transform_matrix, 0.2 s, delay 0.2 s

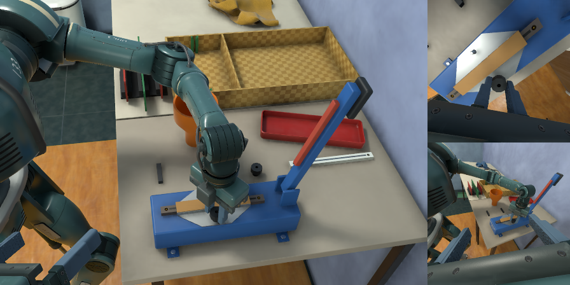R 301 -243 359, 20 90 -39, 93 -5 38, 110. L 487 8 96, 0 0 -100, 81 -58 0, 26. Base. Camera 517 -490 847, -6 67 -74, 99 13 4
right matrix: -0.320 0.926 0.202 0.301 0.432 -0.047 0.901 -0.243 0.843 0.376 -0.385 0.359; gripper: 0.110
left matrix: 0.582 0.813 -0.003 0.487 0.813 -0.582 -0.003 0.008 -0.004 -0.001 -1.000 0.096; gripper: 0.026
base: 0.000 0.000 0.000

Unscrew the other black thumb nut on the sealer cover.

right matrix: -0.320 0.926 0.202 0.301 0.432 -0.047 0.900 -0.243 0.843 0.375 -0.385 0.359
left matrix: -0.036 0.999 -0.001 0.489 0.999 0.036 -0.004 0.010 -0.004 -0.001 -1.000 0.095; gripper: 0.039
